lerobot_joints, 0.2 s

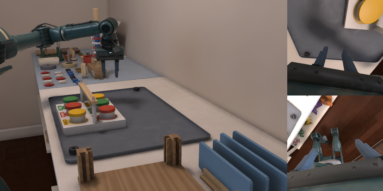R joints 121 50 -74 125 132 -108 85, 269 -175 296, 0 0 -100, 0 -100 0, 110. L joints 78 92 -69 94 82 -104 -64, 339 580 125, -8 16 -98, -90 -43 1, 41. Torso joints 255. Base. Camera 860 -733 448, -26 92 -29, 96 27 -2
{"right_j1.pos": 121.1, "right_j2.pos": 49.7, "right_j3.pos": -73.6, "right_j4.pos": 124.7, "right_j5.pos": 131.8, "right_j6.pos": -108.5, "right_j7.pos": 85.3, "right_grip.pos": 100, "left_j1.pos": 77.8, "left_j2.pos": 92.1, "left_j3.pos": -69.3, "left_j4.pos": 94.5, "left_j5.pos": 81.8, "left_j6.pos": -103.5, "left_j7.pos": -63.7, "left_grip.pos": 37, "t1.pos": 254.9, "forward.pos": 0.0, "left.pos": 0.0, "turn_left.pos": 0.0}

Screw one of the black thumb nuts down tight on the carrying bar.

{"right_j1.pos": 121.1, "right_j2.pos": 49.7, "right_j3.pos": -73.7, "right_j4.pos": 124.7, "right_j5.pos": 131.8, "right_j6.pos": -108.5, "right_j7.pos": 85.3, "right_grip.pos": 100, "left_j1.pos": 75.2, "left_j2.pos": 87.6, "left_j3.pos": -69.8, "left_j4.pos": 82.4, "left_j5.pos": 73.1, "left_j6.pos": -99.3, "left_j7.pos": -75.7, "left_grip.pos": 37, "t1.pos": 254.9, "forward.pos": -0.2, "left.pos": -0.1, "turn_left.pos": 0.0}
